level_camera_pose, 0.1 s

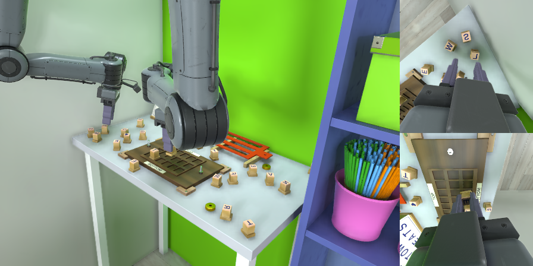R -69 408 833, 0 100 1, -54 0 -84, 19. L -322 425 1073, -18 98 -1, -6 0 100, 40. Base. Camera 495, 2 40 92, 100 -4 0
R483602458500600501446500416019 L419606518482598499494500600040 B500500500

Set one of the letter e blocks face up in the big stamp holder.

R480604460500600501434501425000 L415607522480598498487500599040
